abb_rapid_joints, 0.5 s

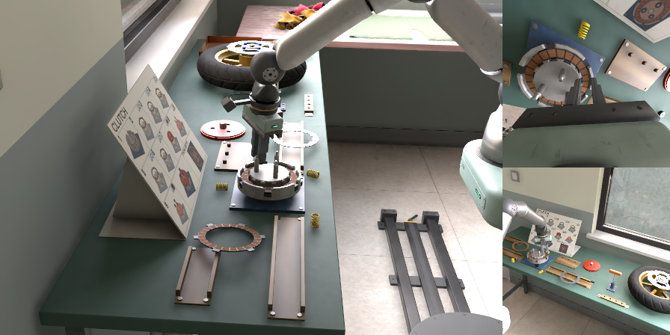R joints -12 43 -5 85 -5 49 -20, 644 57 81, 8 -12 -99, 51 -85 15, 18. Torso joints 488. Base. Camera 586 1380 700, 5 -90 -44, -100 -6 2
MoveAbsJ [-11.9,42.7,-5.5,85.1,-5.2,49.1,-19.7], vmax, fine, tool0;
g_MoveTo 18.3;
Set_torso [487.8];
Set_base [0.0,0.0,0.0];

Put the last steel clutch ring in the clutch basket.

MoveAbsJ [-6.8,37.8,-8.3,91.9,0.2,47.8,-20.7], vmax, fine, tool0;
g_MoveTo 26.4;
Set_base [0.0,0.2,0.0];
